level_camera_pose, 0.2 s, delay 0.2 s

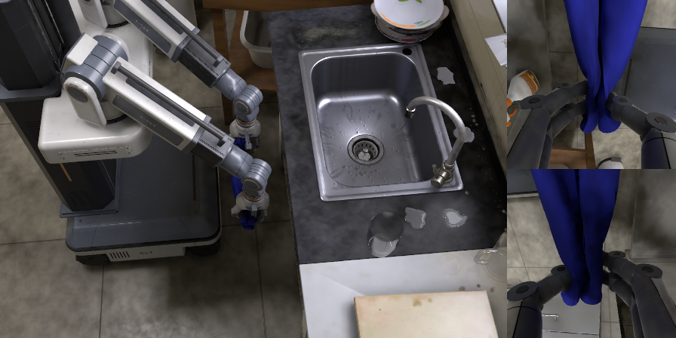R -59 1588 805, -10 99 -1, 99 10 8, 9, tips 0 -18 144, 12 7 145, -12 8 145. L -81 1584 1047, -10 99 -1, -99 -10 -7, 10, tips 0 19 145, 12 -8 145, -12 -7 145. Camera 2164, -3 85 52, 100 3 0
R485897451490599499599510508009t500500500i500500500m500500500 L480896512490599499401490493010t500500500i500500500m500500500

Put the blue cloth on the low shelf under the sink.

R485906451490599499599510508000t500526487i500480490m500482491 L480905512490599499401490493000t500473486i500519491m500517491
